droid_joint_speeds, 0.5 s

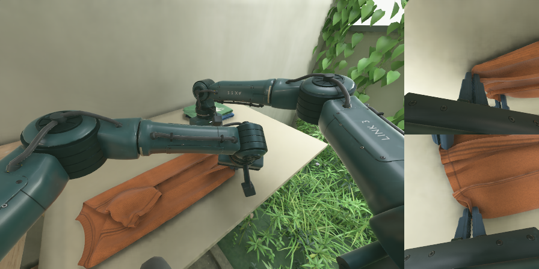R joints 99 24 -107 68 -71 88 -159, 536 -155 16, -17 -1 -99, -34 94 5, 6. L joints 94 -16 -98 82 66 -76 78, 418 -212 19, 46 -18 -87, 42 91 3, 3. Torso joints 268. Base. Head -15 36. Camera 113 -22 391, 78 -21 -59, -26 -97 0

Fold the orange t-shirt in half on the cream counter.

[0.02, 0.00, 0.01, 0.01, 0.01, 0.02, 0.01, 0.94, 0.01, 0.01, 0.02, 0.02, 0.01, -0.03, 0.02, 0.98, 0.000, 0.000, 0.000, 0.000, 0.00, 0.00]
